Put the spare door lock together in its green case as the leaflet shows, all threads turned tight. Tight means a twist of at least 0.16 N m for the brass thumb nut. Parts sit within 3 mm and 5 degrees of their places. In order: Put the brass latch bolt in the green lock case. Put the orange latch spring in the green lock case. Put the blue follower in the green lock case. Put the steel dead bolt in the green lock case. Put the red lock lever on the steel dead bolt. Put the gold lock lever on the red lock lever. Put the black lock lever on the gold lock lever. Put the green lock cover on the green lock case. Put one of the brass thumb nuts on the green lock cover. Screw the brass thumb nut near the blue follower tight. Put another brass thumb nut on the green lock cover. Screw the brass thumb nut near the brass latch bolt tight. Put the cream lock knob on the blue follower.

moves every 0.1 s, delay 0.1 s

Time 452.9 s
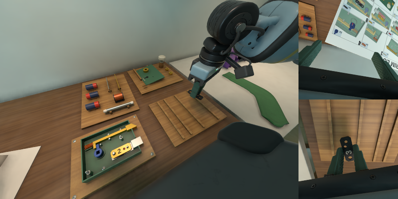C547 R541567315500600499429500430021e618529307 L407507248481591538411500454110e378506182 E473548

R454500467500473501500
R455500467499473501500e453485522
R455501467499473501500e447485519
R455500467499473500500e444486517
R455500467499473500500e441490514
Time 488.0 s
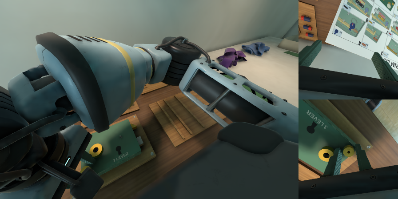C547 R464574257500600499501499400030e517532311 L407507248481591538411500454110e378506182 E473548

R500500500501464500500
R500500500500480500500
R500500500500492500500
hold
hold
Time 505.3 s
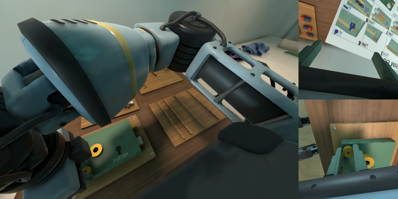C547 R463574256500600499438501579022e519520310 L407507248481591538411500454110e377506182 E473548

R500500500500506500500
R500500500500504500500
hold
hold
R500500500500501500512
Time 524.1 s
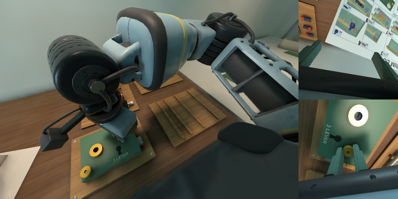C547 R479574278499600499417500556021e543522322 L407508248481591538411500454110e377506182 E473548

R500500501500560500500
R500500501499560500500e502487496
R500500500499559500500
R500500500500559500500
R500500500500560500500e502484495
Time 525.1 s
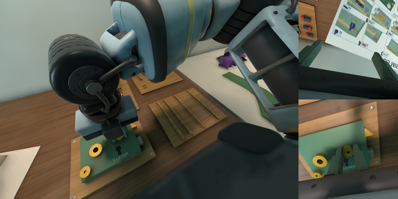C547 R479573278499600499594501534021e545506317 L407507248481591537411500454110e377506182 E473548

R500500500500558500500
R500500500500547500500e500494497
R500500500500533500500
R500500500500517500500
R500500500500506500500
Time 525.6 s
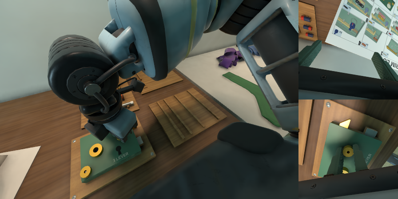C547 R479573278500600500585500447021e545501314 L407507248481591538411500454110e377506182 E473548

hold
hold
R500500500500497500510
R500500500500492500509
R500500500500482500500
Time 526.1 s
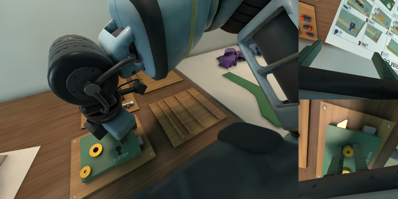C547 R479573278500600500583500444028e545500314 L407507248481591538411500454110e377506182 E473548

R500500500500471500500
R500500500500458500500
R500500500500447500500
R500501500500442499500
R500501500500441499500
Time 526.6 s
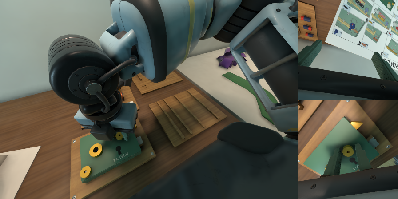C547 R479573278500600499600500502030e545506317 L407507248481591538411500454110e377506182 E473548

R500500500500440500500
R500500501500440500500e499514505
R500500500500441500500
R500500500500441500500
R500500500500440500500e499510503
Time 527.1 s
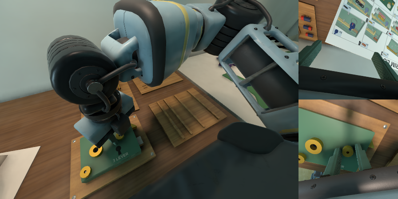C547 R479573278500600499544500590030e544515320 L407507248481591538411500454110e377506182 E473548

R500500500500440500500
R500500500501441499500
R500500500501441499500
R500500500500440500500
R500500500499440500500e499511502
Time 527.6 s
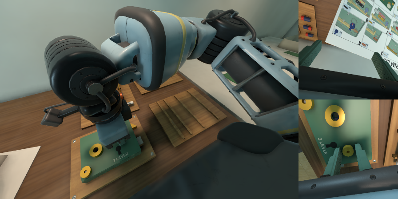C547 R479573278500600501440500580030e542522322 L407507248481591538411500454110e377506182 E473548

R500501500500441500500
R500500500501441500500
R500500500500440499500
R500500500500440499500e498509501
R500500500500441500500
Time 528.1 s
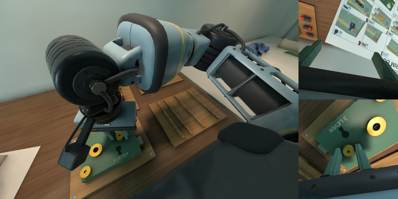C547 R479573278500600500401500483030e541528323 L407507248481591538411500454110e377506182 E473548

R500500500500441500500
R500501500500440499500e497508500
R500500500501440499500
R500500500500441500500
R500500500500443500500e499506500
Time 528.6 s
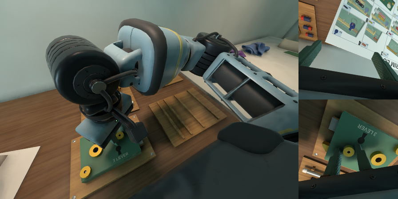C547 R479573278500600500470500405030e540533323 L407507248481591538411500454110e378506182 E473548

R500500500500453500500e502494500
R500500500500467500500e503490500
R500500500500482500500
hold
hold
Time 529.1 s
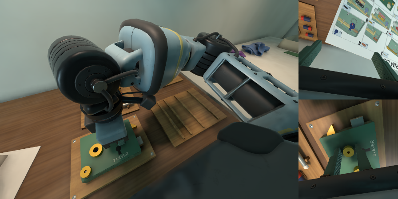C547 R479574278499600499542500409030e541532323 L407507248481591538411500454110e377506182 E473548

hold
R500500500500503500470
R500500500500508500500
R500500500500518500500
R500500500500529500500
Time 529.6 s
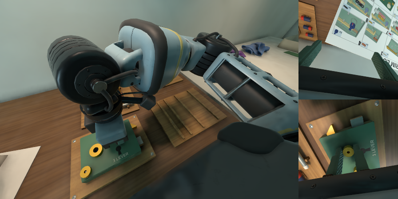C547 R479574278499600499538500407022e541532323 L407507248481591538411500454110e377506182 E473548

R500500500500543500500e501491499
R500500500500553500500
R500500501500558500500
R500500501499559500500e503490499
R500500501499560500500
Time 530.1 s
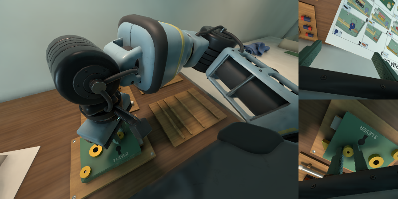C547 R479573278499600500459499409022e541528323 L407507248481591538411500454110e377506182 E473548

R500500501499560500500e503488499
R500500501499560500500
R500500501499560500500e504487498
R500500501500560500500
R500500501500560500500
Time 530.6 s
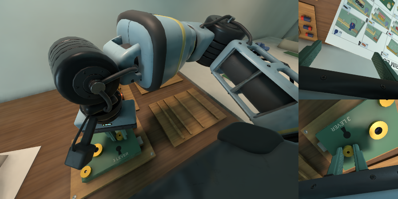C547 R479574278500600499400500495022e543522322 L407508248481591538411500454110e377506182 E473548

R500500501500559500500
R500500501500559500500e504485497
R500500501500560500500
R500500500499560500500
R500500500499560500500e503486496
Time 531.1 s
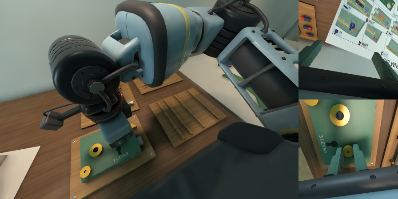C547 R479574278499600499449500586022e544515320 L407507248481591538411500454110e377506183 E473548

R500500500499560500500
R500500500499559500500
R500500500499559500500e502483493
R500500500499559500500
R500500500499560500500
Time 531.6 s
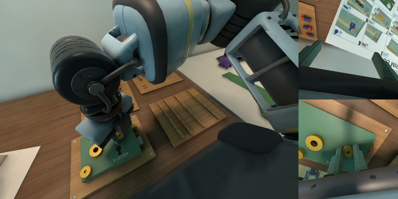C547 R479574278499600499554501584022e545507318 L407507248481591537411500454110e377506182 E473548

R500500500499560500500
R500500500499559500500e501481490
R500500500500559500500
R500500500500558500500
R500500500500547500500e499496497
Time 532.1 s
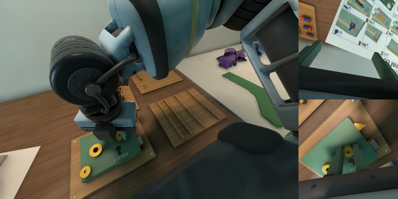C547 R479574278499600500600501491022e545498313 L407507248481591538411500454110e377506182 E473548

R500500500500533500500e500508505
R500500500500517500500
R500500500500506500500
hold
hold
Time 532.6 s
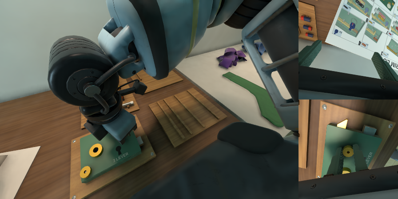C547 R479574278500600500582500442022e545498313 L407507248481591538411500454110e377506182 E473548

R500500500500497500510
R500500500500492500509
R500500500500482500500
R500500500500471500500e500521512
R500501500500458500500
